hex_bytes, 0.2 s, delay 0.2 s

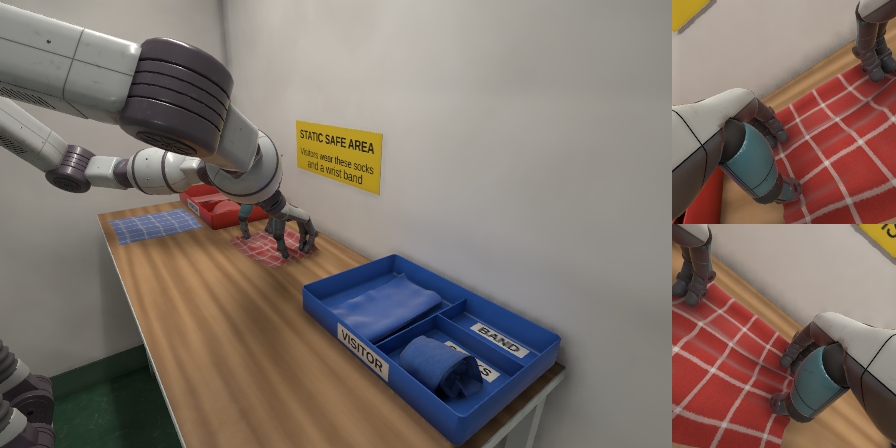R -122 456 970, 0 100 0, 71 0 70, 44, tips 22 31 153, 29 95 154, 6 95 154. L -252 456 1115, 0 100 0, -78 0 -63, 60, tips 21 -18 154, 30 -98 155, 6 -98 154. Base. Camera 477, 0 36 93, 100 -1 0

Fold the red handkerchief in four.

8017ED80D8008008009C98008008008008008008008008007FD8157FF800800800804800800800800800800800800800800800800
